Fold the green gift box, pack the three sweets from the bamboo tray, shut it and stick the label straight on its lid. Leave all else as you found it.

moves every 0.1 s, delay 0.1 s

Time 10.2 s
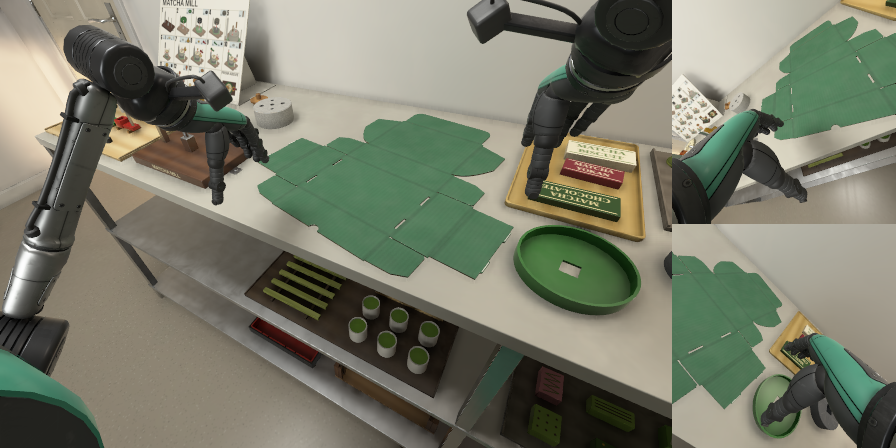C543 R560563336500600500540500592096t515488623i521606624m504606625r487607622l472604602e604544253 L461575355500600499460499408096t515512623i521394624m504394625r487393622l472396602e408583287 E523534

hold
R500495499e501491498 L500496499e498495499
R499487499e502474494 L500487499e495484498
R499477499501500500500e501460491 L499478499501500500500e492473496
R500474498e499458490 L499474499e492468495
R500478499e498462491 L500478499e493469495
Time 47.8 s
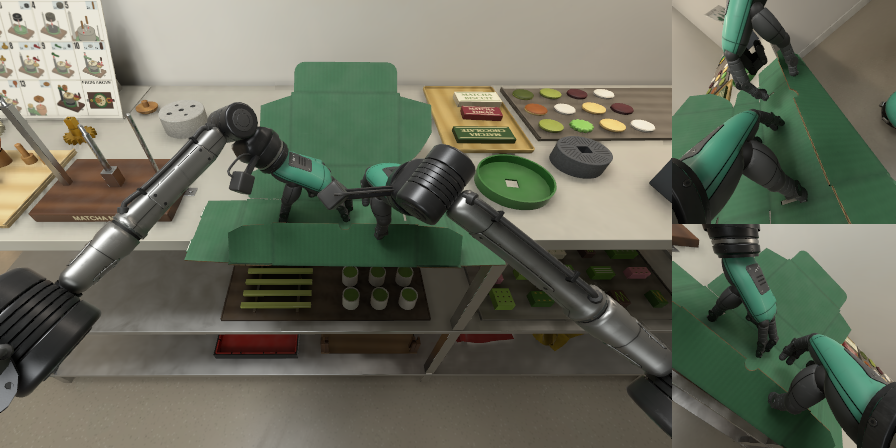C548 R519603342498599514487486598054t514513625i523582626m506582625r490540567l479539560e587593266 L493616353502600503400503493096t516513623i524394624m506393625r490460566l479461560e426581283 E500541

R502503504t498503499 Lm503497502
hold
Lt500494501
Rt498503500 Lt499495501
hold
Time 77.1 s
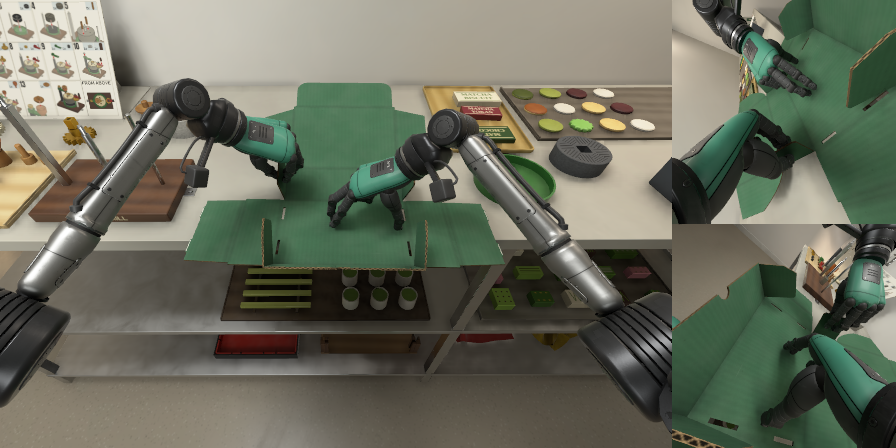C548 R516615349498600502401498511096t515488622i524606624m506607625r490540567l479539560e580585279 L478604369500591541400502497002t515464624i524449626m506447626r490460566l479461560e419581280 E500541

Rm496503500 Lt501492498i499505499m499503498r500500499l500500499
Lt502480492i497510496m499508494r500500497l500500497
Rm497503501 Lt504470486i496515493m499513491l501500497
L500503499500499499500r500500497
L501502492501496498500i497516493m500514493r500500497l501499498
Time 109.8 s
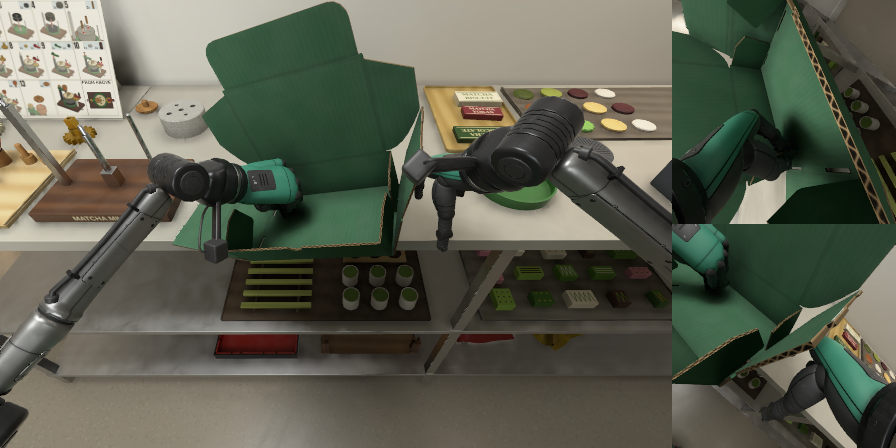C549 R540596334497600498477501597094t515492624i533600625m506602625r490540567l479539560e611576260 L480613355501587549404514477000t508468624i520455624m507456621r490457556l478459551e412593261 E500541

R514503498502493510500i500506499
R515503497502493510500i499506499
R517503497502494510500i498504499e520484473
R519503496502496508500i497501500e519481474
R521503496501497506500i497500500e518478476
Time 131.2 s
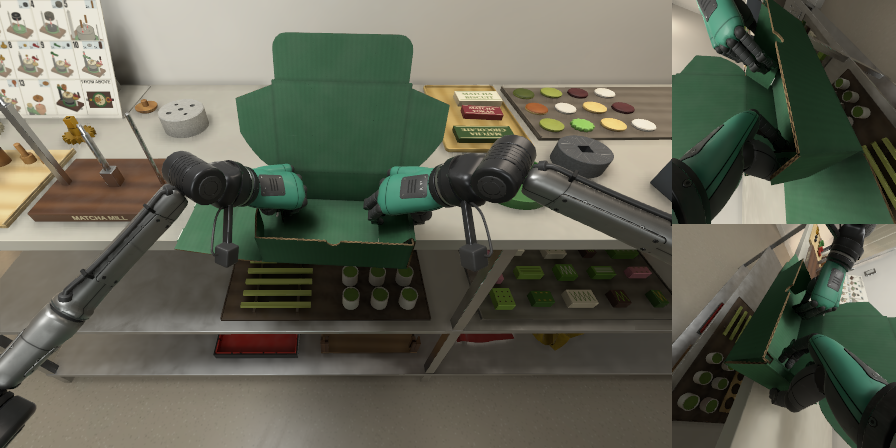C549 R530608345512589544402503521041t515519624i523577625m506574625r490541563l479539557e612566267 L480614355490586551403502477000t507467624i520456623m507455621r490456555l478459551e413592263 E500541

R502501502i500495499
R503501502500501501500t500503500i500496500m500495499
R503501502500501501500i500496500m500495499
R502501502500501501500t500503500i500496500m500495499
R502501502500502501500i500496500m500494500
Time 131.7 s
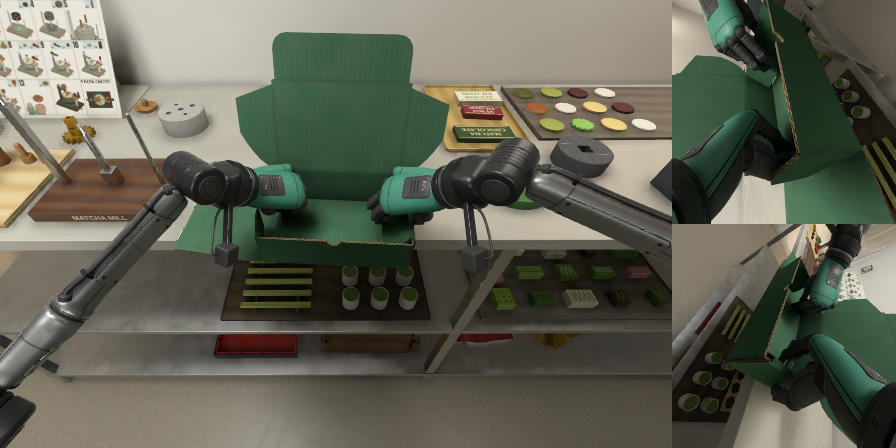C549 R530608345512589544403501523031t516525624i524571625m507570625r490541563l479539557e612566266 L480614355490586551403502477000t507467624i520456623m507455621r490456555l478459551e413592263 E500541

R502500502500502502500t500503500i500496500
R502500502500502503500i500496500m499494499
R503500502500501503500t500504499i500496499m499494498
R503499502501497503500t500505499i499495499m499493498
R504498501502493504500t500505499i499495499m500493498r500500499l500501499
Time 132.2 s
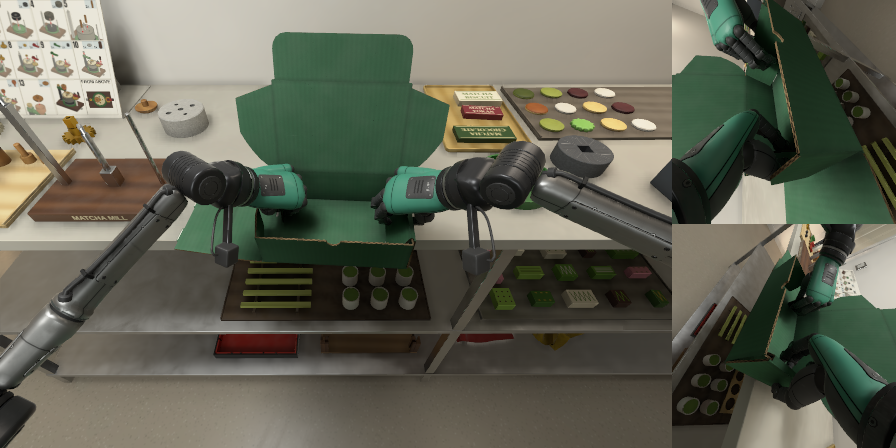C549 R531608345508589545403497524024t516528623i524567625m506567625r490541563l479539557e614566265 L480614355490586551403502477000t507467624i520456623m507455621r490456555l478459551e413592263 E500541

R505498501502491505500t500506499m500493498
R505498502501491505500t500506498i500496499m500493498r500500498
R505498502501491505500t500507498i500495499m500493498l500500499
R504498502502491504500t500506499i500494499m500492498
R502498502501494503500t500506499i499494499m500492497l500500499
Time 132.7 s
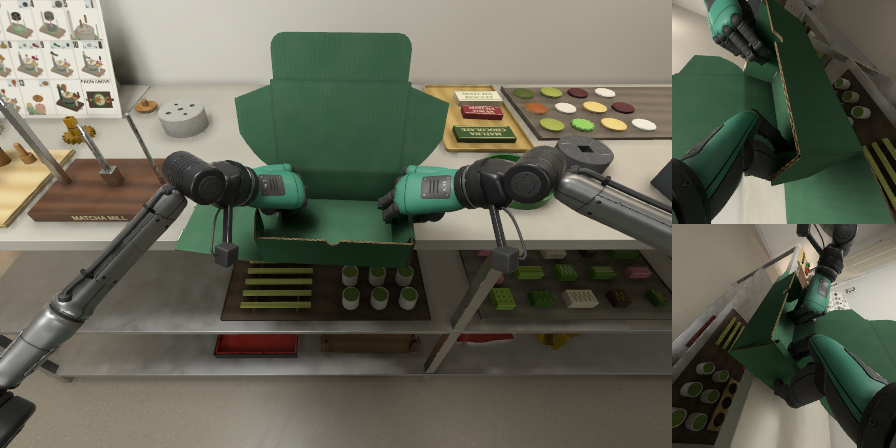C549 R533607344494588547401489508013t516534622i524563624m506562625r490541561l479540555e616564261 L480614355491586551403503477000t507467624i520456623m507455621r490456555l478459551e413592262 E500541

R501499502t499507499i499494499m499491497r499501499
Rt499508498i499494499m499491497
Rt500510497i499494499m499491497r500501499l500500499
Rt500511496i500495499m500491497r500501498l500501498
Rt500513496i500495499m500491497
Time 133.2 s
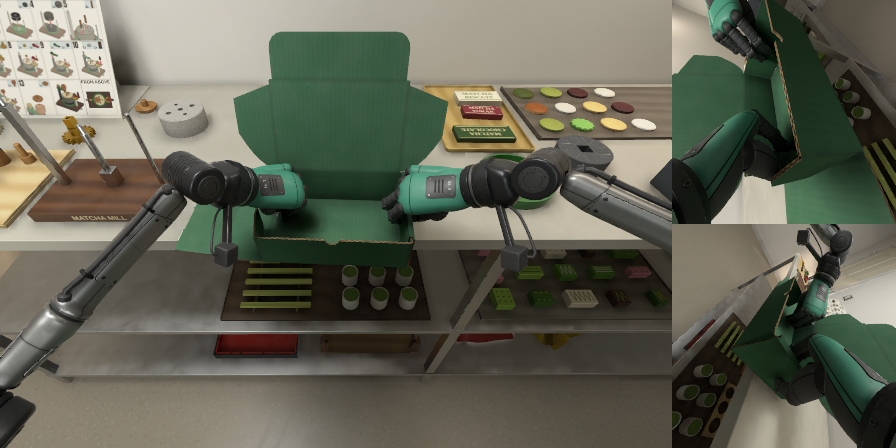C549 R533607344492588547401488506005t516537622i523557624m506557624r490542560l478540554e616564261 L480614355491586550403503477000t507467624i520456623m507455621r490456555l478459551e413592262 E500541

Rr500501497l500501498
Rt500511497
R500501502t500512496m499491496l500501498
R501506502500500501500t500513496i499495499m499490496r500500499
R502511502t500514495i499494498
R502514502
R501516502t499510497i499496499m500492497
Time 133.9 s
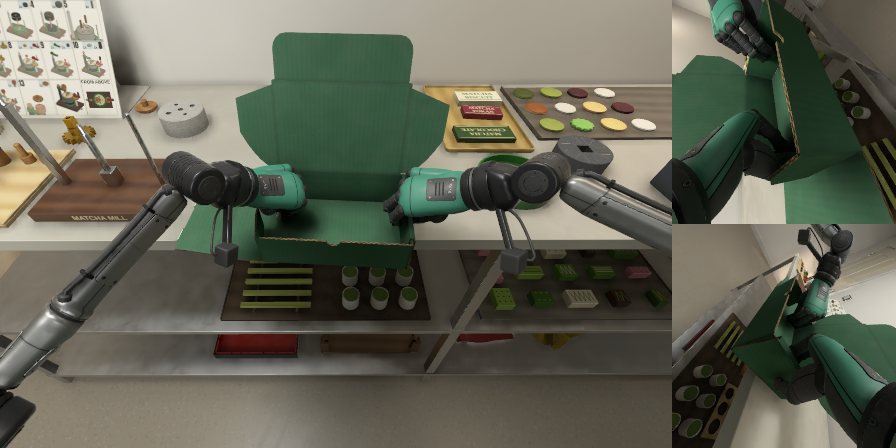C549 R533608345491587548401487505004t516537623i523556624m506557625r490543556l478542551e617565261 L480614355490586551403503477000t507467624i520456623m507455621r490456555l478459551e413592263 E500541

R501519502t500511497m499491496
R501521502498500500500t502511496i499495498
R501521502
hold
R502521502
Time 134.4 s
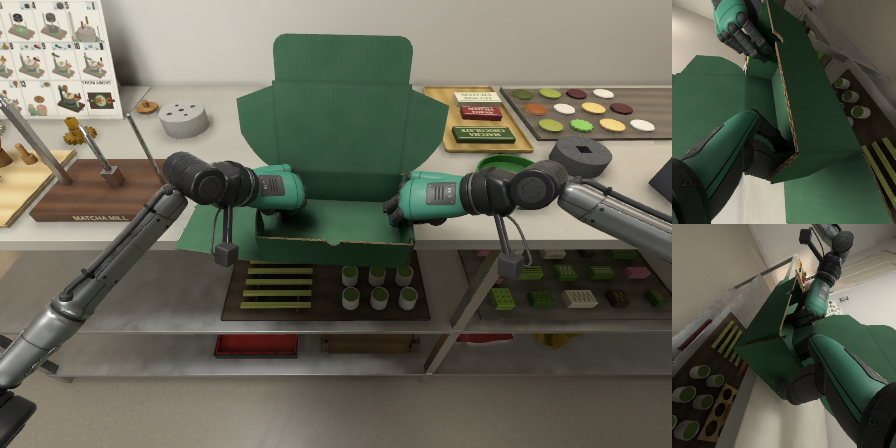C548 R533609345490586550401485505004t514536623i523555624m505556625r490543555l478542551e617566261 L480614355491586551403503477000t507467624i520456623m507455621r490456555l478459551e413592263 E500541

hold
hold
R502524502
R502526502
R502527502
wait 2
R502518502e499500501 L501510502t506482495i500505498m499503499
R502509502 L501507503t500499500i500501500m500501500
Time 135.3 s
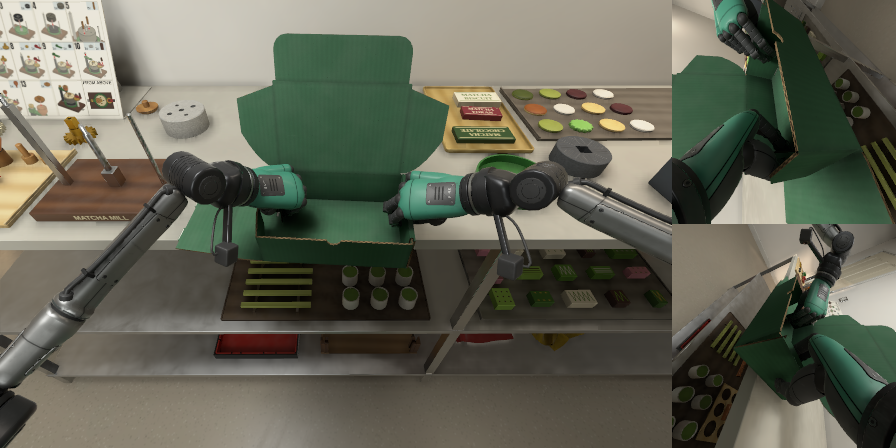C548 R533609346490586550401485505004t514536623i523555624m505556625r490544555l478542551e617565261 L480614356491586551403503477000t507467624i520456623m507455621r490456555l478459551e413592264 E500541

R502500502 L500504504t500501500i500499500m500499500
R501493502 L499502504t501501500i499497501m500498500
R501491502 L498501504t501501500i499497500m500497500
Lt501501499i500495501m501497500
Lt504505499i501485501m501489501r500502503l500500502
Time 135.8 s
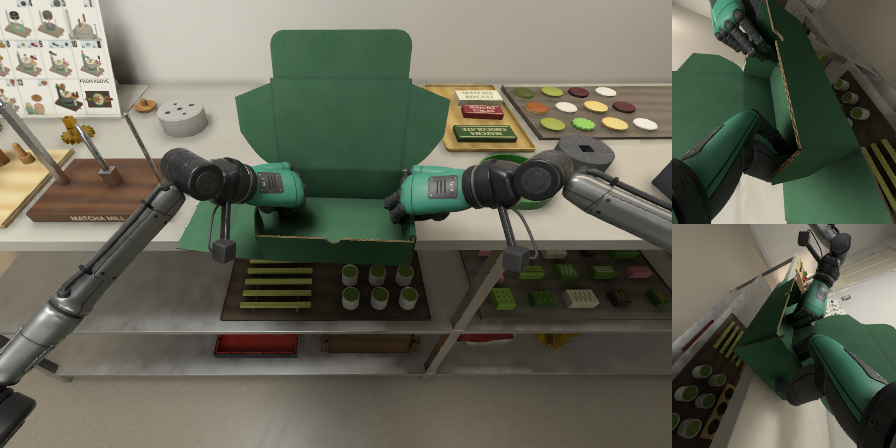C549 R533607344491588547401486506005t514536623i523556624m505556625r490543556l478542551e617564260 L480614355491587549403503478002t506471625i519456623m507453622r490456555l478459551e413592262 E500541

L500500500t507510499i501477502m501483502r500503504l500501503
L498497500499501497500t509516499i502477501m501482502r500502504l501503504
L496494501499502494500t506517500i503475501m499480503r500503505l501502505
Rt502509498i500497499m500493497 L495493501499503493500t502512501i503479500m499484502r500501506l500500503
Rt501507499i500498500m501494498 L494492499498503494500t500505501i502487500m499488501r500500505l500499503
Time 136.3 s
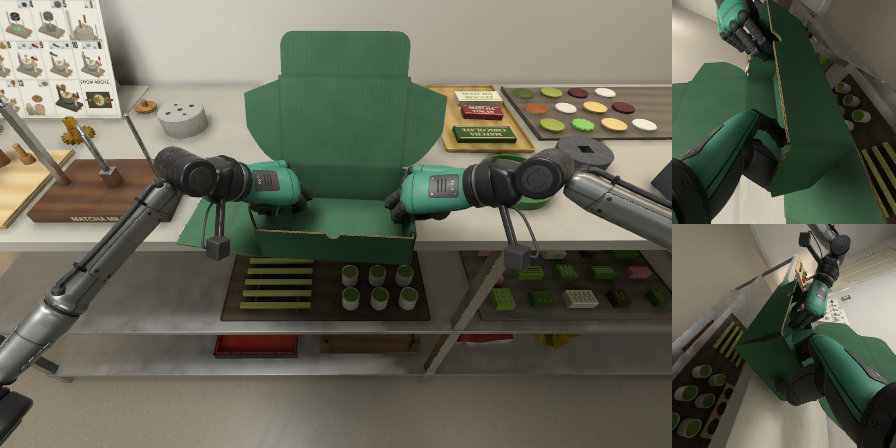C549 R533607344491588547401486506005t514536623i523556624m505556625r490543556l478542551e617564260 L479613355496588548402507479041t515486623i522430625m508430624r490460560l479461556e412591262 E500541

L490493490497504497500i501496500m499494500r500499503l500500502
Rt501507498i499497499m500494497 L487494481496505500500
Rt501509498i499495499m499492497 L489496477494508503500r500500501
L491497479492510505500l501500501
L493497481491511505500
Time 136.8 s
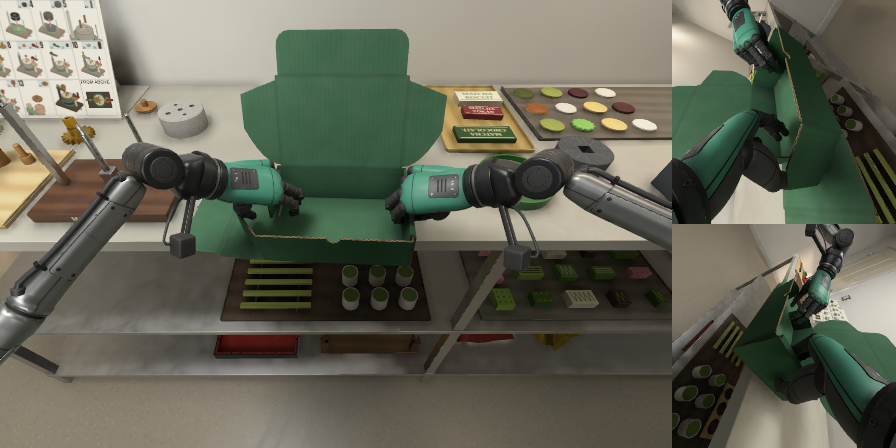C549 R533607344491588547401486506005t515536624i523556625m506556626r490543556l478542551e617564260 L474610349503591542401509487058t515491624i524418625m506419625r490460566l478461559e407589260 E500541

L493499481491510505500
L493503481492509504500
R500501499 L494508483493508503500
R500506499 L496513491496505502500
R500511500 L499514500
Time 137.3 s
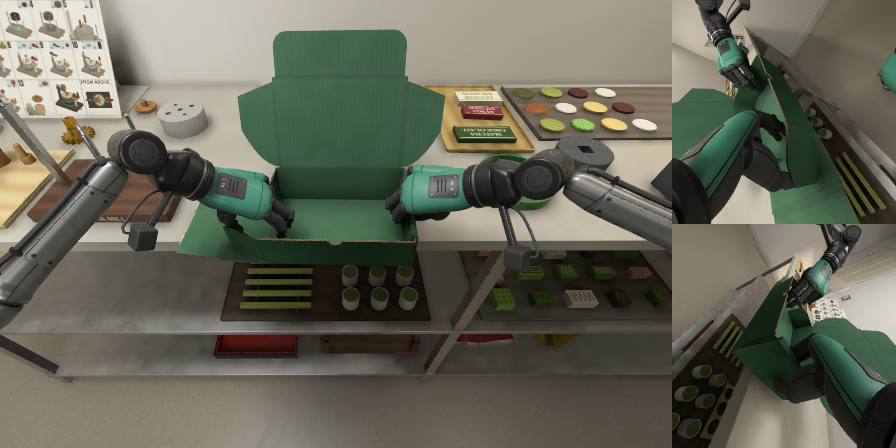C549 R533607344491588547401486506005t514535624i523555625m506556626r490543556l478542551e617564260 L470611338502596528400500505058t515491624i524418625m506419625r490460566l479461560e403586261 E500541

R500513500t502510496i500497498 L501510503
R500513500t502512496
R500517500t503513495m500492496
R501520500t503514496i499496499 Lt500498500
R501521500i499495499m499491496 Lt500494500i500503500m500502500r500500499l500500499
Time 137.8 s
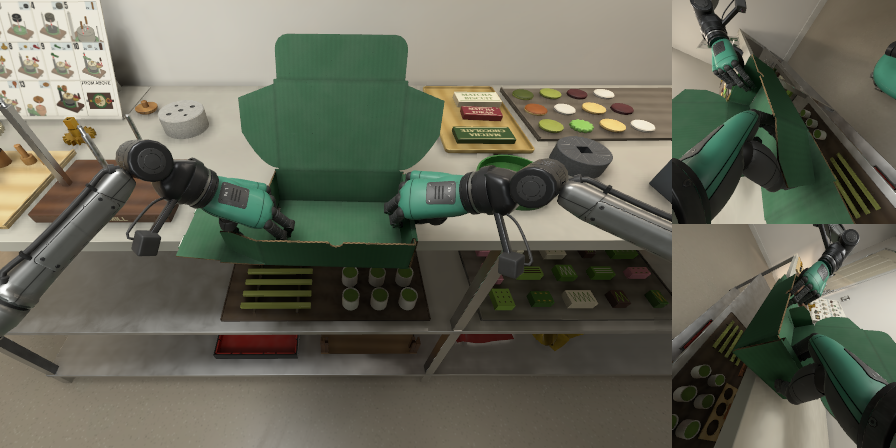C548 R533610345490587549401486505005t513535624i524554624m506555626r490543556l478542551e617565261 L470614339502596528400500506058t515491624i524419625m506419625r490460566l479461560e404586262 E500541

Lt500489500i500505500m500504499r500500497l500500497
Rt503515495
Lt500495500i500501500m500501500r500500497l501500497
Lt500501500i500498500m500499500r500500497l500500498
Lt500503500m500498500l500499498
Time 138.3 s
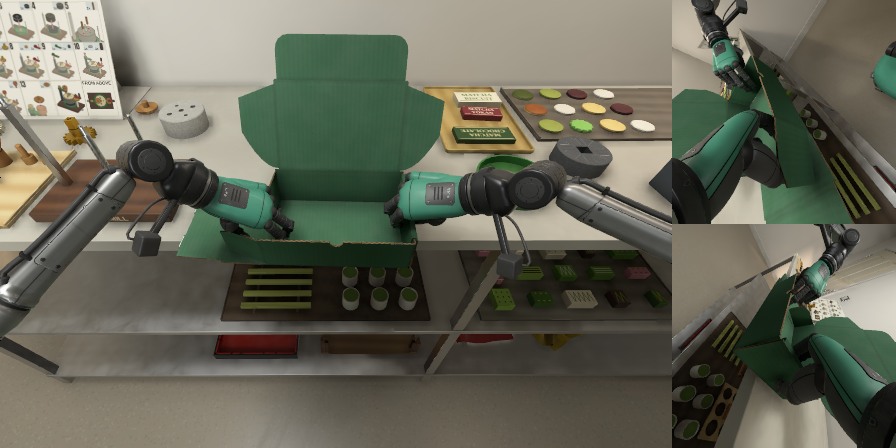C548 R533610346490586549401486505004t513535624i524553625m506555625r490544555l478542551e617566261 L470614339502596528400500506044t515481624i524423625m506422625r490460563l479461557e404586262 E500541

Lt500504500m500498500r500499499
Li500498500l500500501
L501500502t500503500r500500501
L501499501m500499500r500500502l500501502
Lt500502500r500501505l500501504
